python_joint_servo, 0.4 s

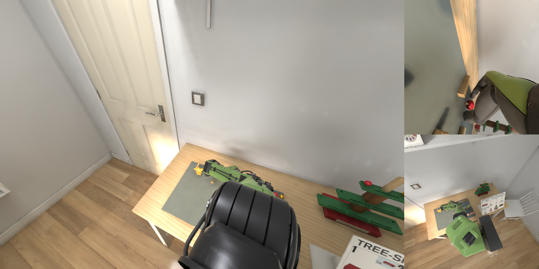R joints -7 43 62 -104 63, 125 -590 22, -81 12 -57, -14 -99 0, 20, tips 15 23 124, 15 71 125, 6 44 73, -10 40 66. Torso joints 779. Base. Head -60 39. Camera 92 -75 766, 39 -68 -63, -87 -50 0
arm.servo_j([-0.124, 0.746, 1.086, -1.822, 1.108])
arm.gripper.move(0.020)
arm.move_thumb(0.015, 0.023, 0.124)
arm.move_index(0.015, 0.071, 0.125)
arm.move_middle(0.006, 0.044, 0.073)
arm.move_ring(-0.010, 0.040, 0.066)
torso.move(0.779)
base.move(0.000, 0.000, 0.000)
head.move(-1.053, 0.677)

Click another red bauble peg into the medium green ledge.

arm.servo_j([-0.207, 0.808, 1.278, -1.959, 1.095])
arm.gripper.move(0.019)
arm.move_thumb(0.015, 0.022, 0.124)
arm.move_index(0.015, 0.072, 0.125)
arm.move_middle(0.006, 0.044, 0.074)
arm.move_ring(-0.010, 0.041, 0.065)
head.move(-1.051, 0.677)
